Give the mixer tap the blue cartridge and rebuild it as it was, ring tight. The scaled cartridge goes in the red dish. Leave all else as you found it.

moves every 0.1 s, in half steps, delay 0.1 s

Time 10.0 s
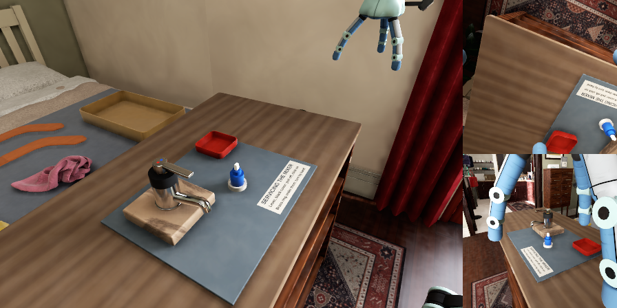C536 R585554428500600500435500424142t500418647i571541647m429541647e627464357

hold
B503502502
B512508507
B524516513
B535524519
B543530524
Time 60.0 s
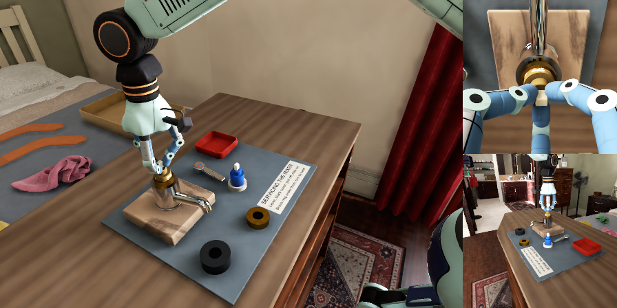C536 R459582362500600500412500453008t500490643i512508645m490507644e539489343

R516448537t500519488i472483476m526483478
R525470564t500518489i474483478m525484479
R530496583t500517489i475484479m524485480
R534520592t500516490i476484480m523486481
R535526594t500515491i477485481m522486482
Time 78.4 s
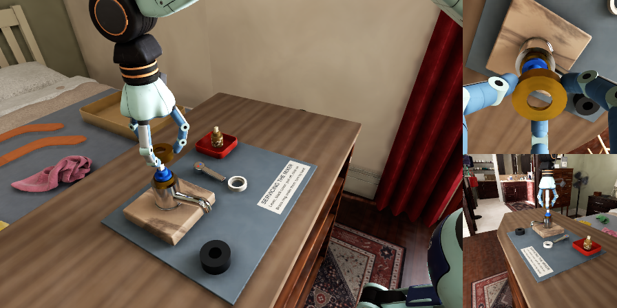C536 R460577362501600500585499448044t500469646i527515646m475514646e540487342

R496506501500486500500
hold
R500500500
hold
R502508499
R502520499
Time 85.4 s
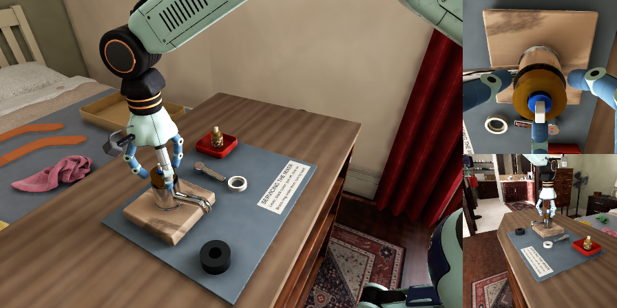C536 R459590362500600500442500581061t500462647i533519646m467519646e537493343

R500500500500382500500
R500500500500382500500
R500500500499382498500
R500500500499382498500
R500500500500384500500
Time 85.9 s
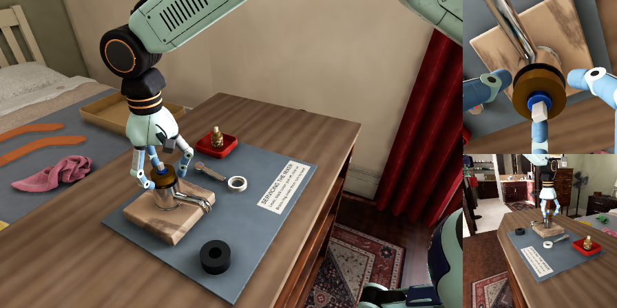C536 R459590362500600500403500474061t500462647i533519646m467519646e536493343

R500500500500382500500
R500500500500380500500
R500500500500382500500
R500500500500382500500
R500500500500384500500
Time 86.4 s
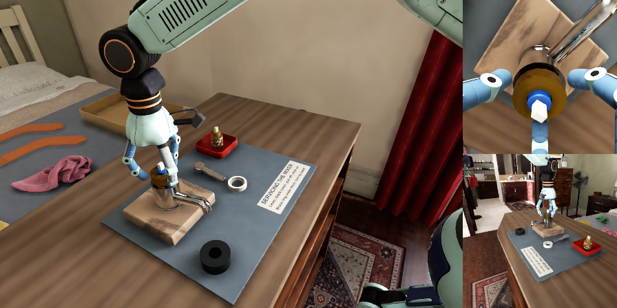C536 R459590362500600500471500404061t500462647i533519646m467519646e536493343

R500500500500382500500
R500500500500384500500
R500500500500388500500
R500500500500408500500
R500500500500434500500
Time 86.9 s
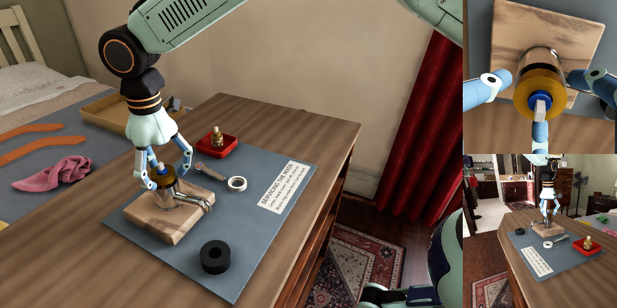C536 R459590362500600500578500437061t500462647i533519646m467519646e536493343

R500500500500464500500
hold
hold
Rt500505500i495498500m505497500
R500500500500502500500i491495500m509495500
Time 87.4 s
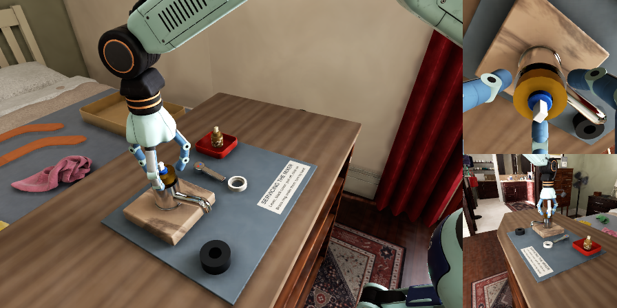C536 R459590362500600500590500456060t500462647i533519646m467519646e536493343

R500500500500508500500t500505500i496498500m504498500
R500500500500516500500t500505500i496498500m504498500
R500500500500534500500t500505500i501501500m499500500
R500500500500554500500t500514495i482489493m518489493
R500500500500582500500t500528487i465480479m535479479
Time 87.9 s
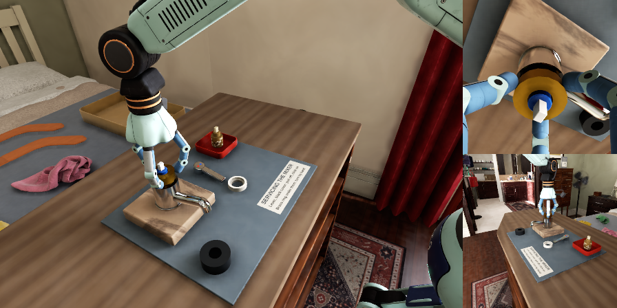C536 R459590362500600500579500439048t500469647i528516646m472517647e536493343

R500500500500606500500t500534481i458476470m542475469
R500500500500616500500t500531484i461479474m538477473
R502500499500616500500t500528486i463481477m535479477
R502498499500618500500t500526487i464482479m534480479
R499498498500618500500t500525488i465483480m533480480
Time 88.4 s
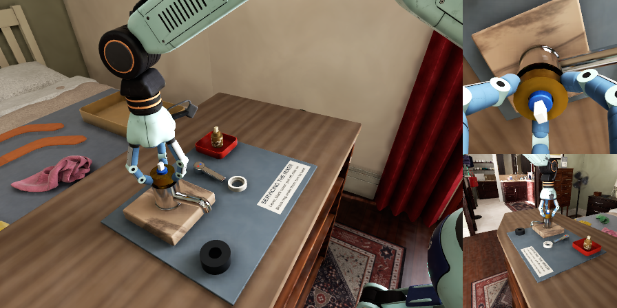C536 R459591362500600500491500400044t500471646i527514646m474515646e536493343

R499500498500618500500i466483480m533481480
R499500498500616500500
R499500498500618500500
R499500498502618499500
R499500498500618500500t500526488i465484480
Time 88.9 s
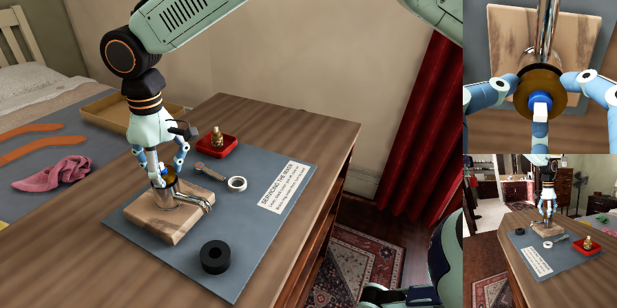C536 R459591362500600500407500464044t500470646i527514646m474515646e536493343

R499500498500616500500
R499500498500618500500
R499500498500618500500
R498500501500618500500
R498500501500618500500
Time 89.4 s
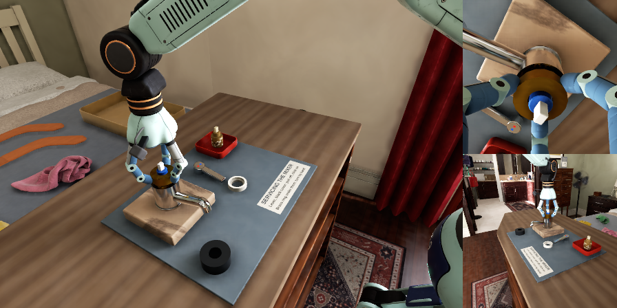C536 R459591362500600500419500559044t500470646i526515646m474515646e537493343

R500500500500616500500
R498500500500618500500
R498500500500616500500
R500500500500616500500
R500500500500618500500
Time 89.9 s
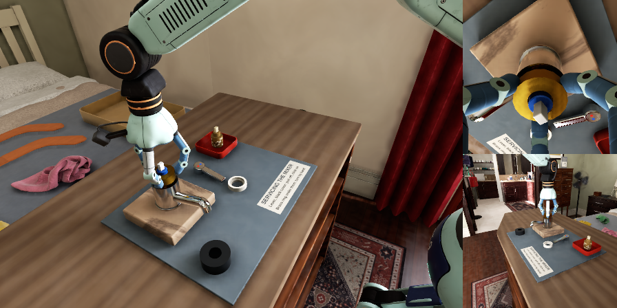C536 R459591362500600500517500599044t500470646i526515646m474515646e536493343

R500500500500618500500
R500500500500618500500
R500500500500616500500
R500500500500594500500t500525488i465484480m534482479
R500500500500566500500
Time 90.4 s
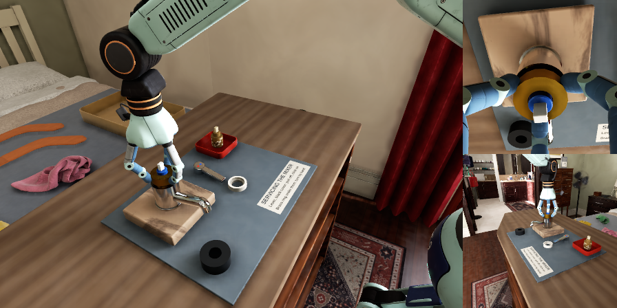C536 R459591362500600500598500520044t500470646i527515646m474515646e536493343

R500500500500536500500
hold
Rt500526488i464484479m535481479
R500500500500500500500
hold
Rt500520492i471487486m528485486
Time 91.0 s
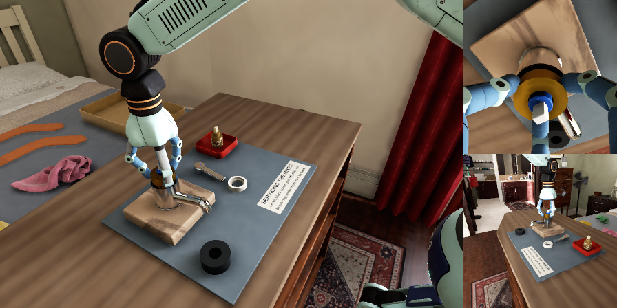C536 R459591362500600500600500497044t500470646i527515646m474516646e536493343

Rt500507498i489495497m510495497
R500500500500498500500t500499500i501500500m499500500
R500500500500492500500t500497500i502501500m498501500
R500500500500484500500t500496500i504502500m496502500
R500500500500466500500t500494500i505503500m495503500
R500500500500446500500m495503500
R500500500500418500500m497502500
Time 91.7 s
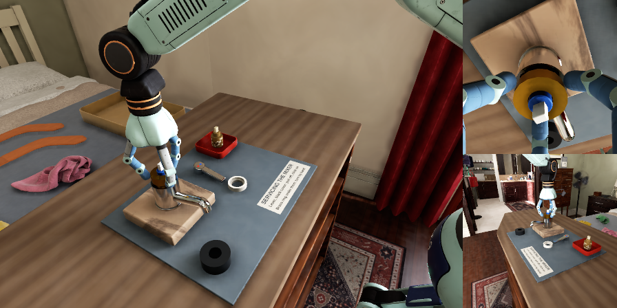C536 R459591362500600500599500512054t500465646i531517646m469518646e536493343

R500500500500396500500
R500500500500384500500
R500500500500382500500
R500500500500382500500
R500498500498384501500
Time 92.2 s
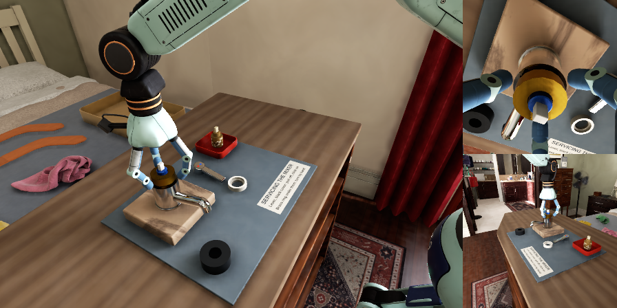C536 R459591362500600501538499593061t500462646i534519646m467520647e536493343

R500498500498382501500
R500500500500382500500
R500500500500384500500
R500500500500382500500
R500500500500382500500
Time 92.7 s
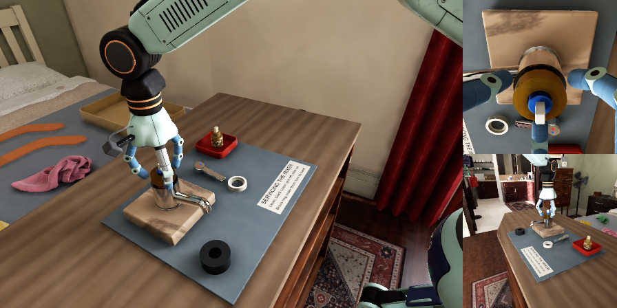C536 R459591362500600500434500575061t500462646i534519646m467520647e537493343

R500500500500382500500
R500500500500382500500
R500500500500382500500
R500500500500384500500
R500500500500382500500
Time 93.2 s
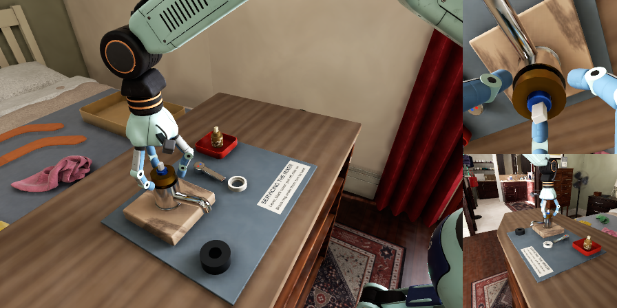C536 R459591362500600500401500484061t500462646i534519646m467520647e537493343

R500500500500384500500
R500500500502384499500
R500500500502384499500
R500500500500384500500
R500500500500382500500
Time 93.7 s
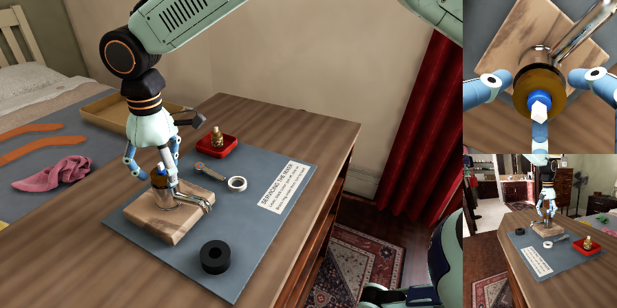C536 R459591362500600500481500402061t500462646i534519646m467520647e537493343

R500500500500384500500
R500500500500384500500
R500500500500388500500
R500500500500408500500
R500500500500430500500
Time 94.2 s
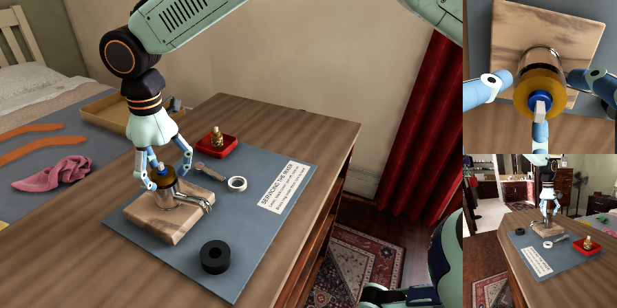C536 R459591362500600500577500437061t500462646i534519646m467520647e536493343

R500500500500464500500
R500500500500488500500
hold
hold
Rt500509500i491495500m509495500
R500500500500502500500t500510498i487493497m514492496
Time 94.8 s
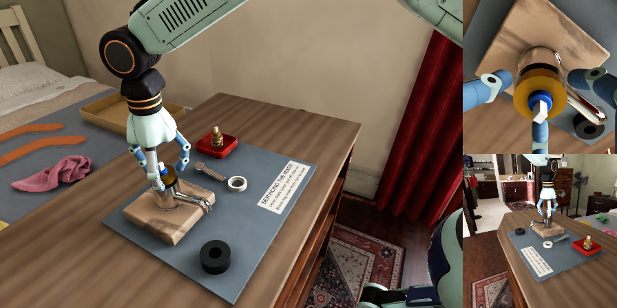C536 R459591362500600500590500457060t500462646i533519646m467519647e536493343

R500500500500508500500t500503500i497499500m503498500
R500500500500516500500t500502500i497498500m503498500
R500500500500534500500t500519493i475487489m523486489
R500500500500556500500t500535483i458477472m541476472
R500500500500584500500t500539477i453475462m545473462
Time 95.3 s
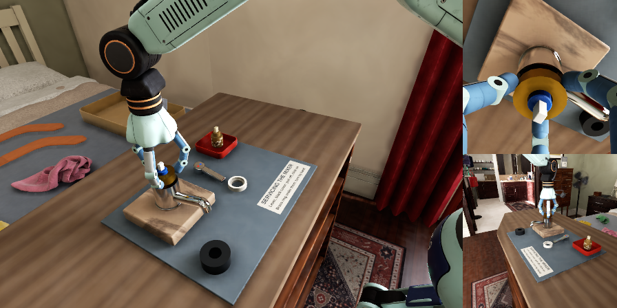C536 R459591362500600500580500440045t500470646i527515646m474515646e536493343

R500500500500606500500t500536479i456476466m543475466
R500500500500614500500t500533482i459478470m540477470
R499500498500618500500t500531484i461479473m539478473
R499500498500618500500t500529485i461479474m537478474
R499500498500618500500i462480475m537479475
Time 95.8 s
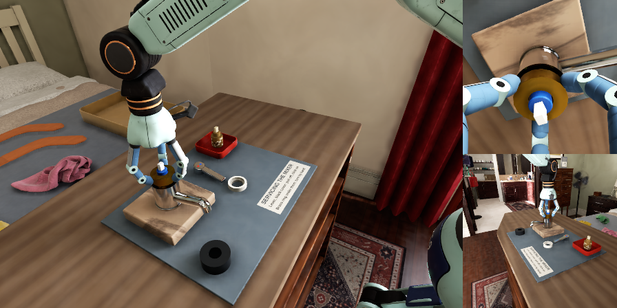C536 R459591362500600500491500400044t500471645i527514646m474515646e536493343

R499500498500618500500t500529486i462481476m536479476
R499500498500618500500
R499500498500618500500
R499500498500616500500
R498500499500618500500
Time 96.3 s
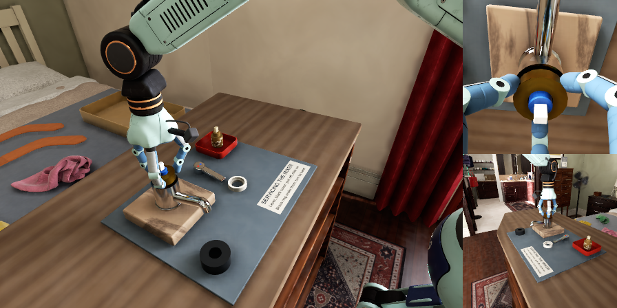C536 R459591362500600500407500464044t500471645i527515646m474515646e537493343

R498500499500618500500t500528487i463481477m536480477
R498500501500618500500
R498500501500616500500
R498500501500616500500
R498500500500616500500
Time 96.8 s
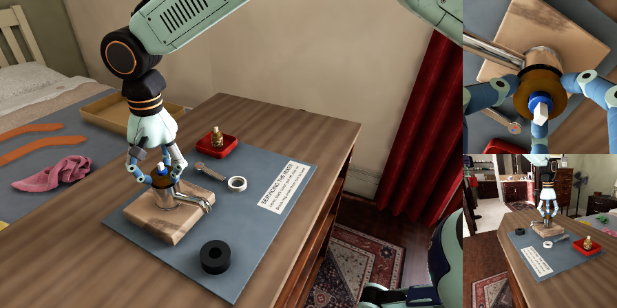C536 R459591362500600500420500560044t500471645i527515646m474515646e536493343

R498500500500618500500t500527487i464481477m536481478
R500500500500616500500
R500500500500618500500
R498500501500616500500
R500500500500616500500
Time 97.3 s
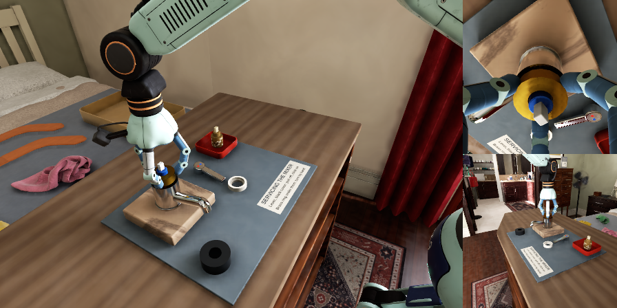C536 R459591362500600500528500596044t500471645i527515646m474515646e536493343

R500500500500618500500
R500500500500616500500
R500500500500616500500
R500500500500596500500
R500500500500570500500
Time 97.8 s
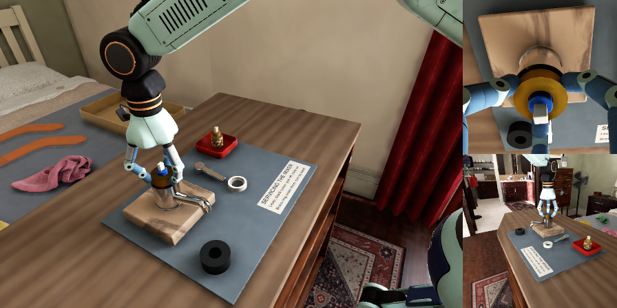C536 R459591362500600500596500530044t500471645i527514646m474515646e536493343

R500500500500536500500
hold
hold
Rt500521491i470486485m528484485
R500500500500498500500t500507498i489495497m510494497
R500500500500492500500t500499500i501500500m499500500
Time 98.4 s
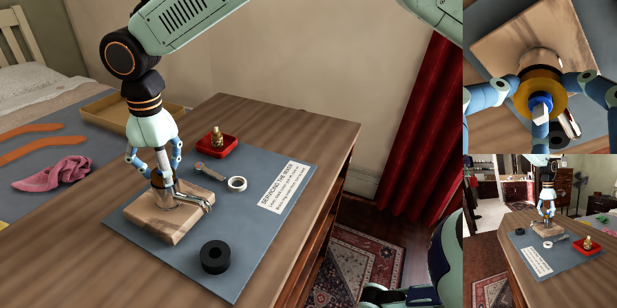C536 R459591362500600500600500497044t500471645i527515646m474515646e536493343

R500500500500482500500t500497500i503501500m498502500
R500502500500454500500t500496500i504502500m497503500
R500500500500422500500t500494500i505503500m495504500
R500500500500400500500t500495501m495503500
R500498500500390500500i502502500m497501500
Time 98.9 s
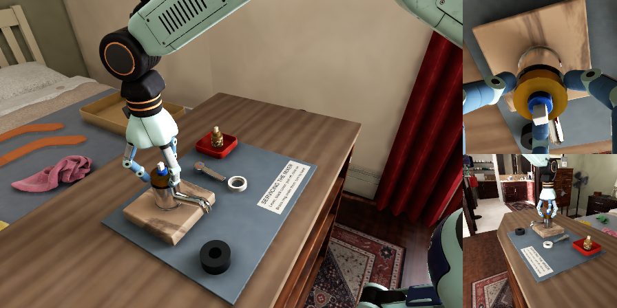C536 R459591362500600500595500532054t500465646i531517646m470518646e536494343

R500500500500384500500
R500500500500384500500
R500500500500382500500
R500500500500380500500
R500500500500382500500
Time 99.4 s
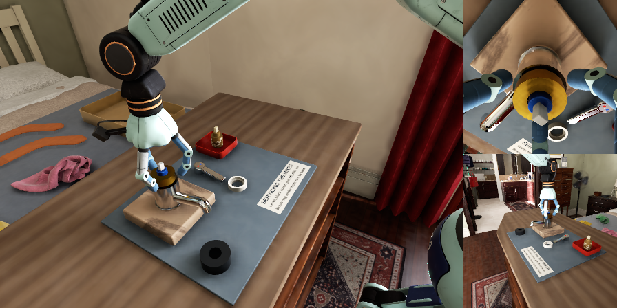C536 R459591362500600501516500599060t500462647i533519646m467519646e536493343

R500500500499382498500
R500500500499384498500
R500500500498382501500
R500500500498384501500
R500500500500384500500
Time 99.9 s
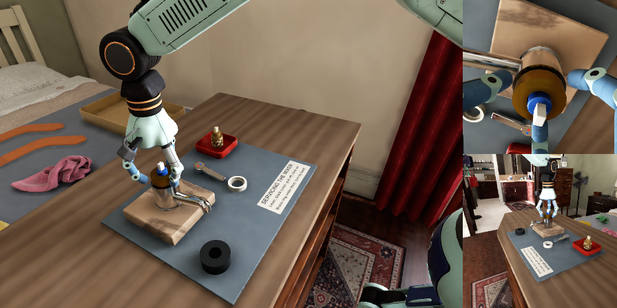C536 R459591362500600500413500549060t500462647i533519646m467519646e536493343

R500500500500392500500
R500500500500408500500
R500500500500448500500
R500500500
R500500500500498500500
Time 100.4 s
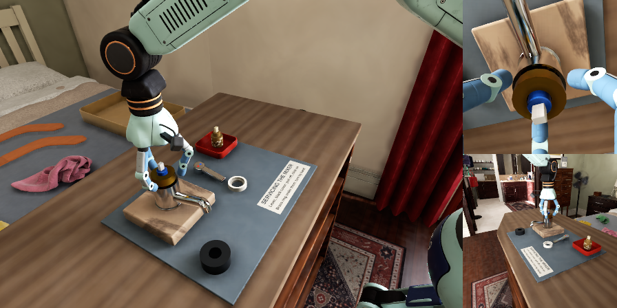C536 R459591362500600499403500475060t500462647i533519646m467519646e536493343

hold
Rt500505500i495497500m505497500
Ri491495500m509495500
R500500500500502500500t500505500i496498500m504498500
R500500500500508500500t500505500i496498500m504498500
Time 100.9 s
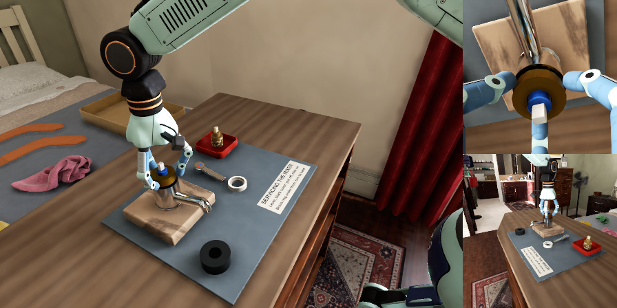C536 R459591362500600499403500476049t500466647i528516647m472516647e536493343

R500500500500512500500t500507498i491495497m509495497
R500500500500512500500t500523491i471484485m529483485
R500500500500516500500t500535481i458476469m542475469
R500500500500554500500
R500498500500594500500t500532483i461479473m537476473
